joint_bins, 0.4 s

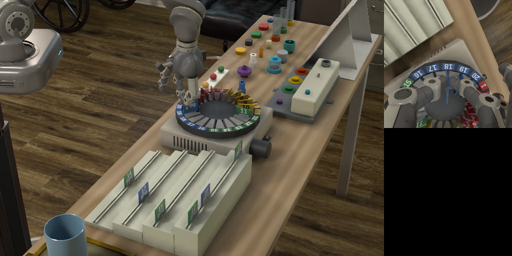R joints -46 45 -49 113 -114 -57 39, 543 78 176, -4 5 -100, -55 83 7, 0, tips 0 -12 175, 30 94 176, 0 9 178, -30 95 176. Torso joints 941. Base. Camera 678 -1537 1104, -6 84 -54, 100 7 0

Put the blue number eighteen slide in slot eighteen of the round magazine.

130 136 133 120 132 128 135 0 128 128 128 128 128 128 128 128 128 128 128 128 128 128 128 128
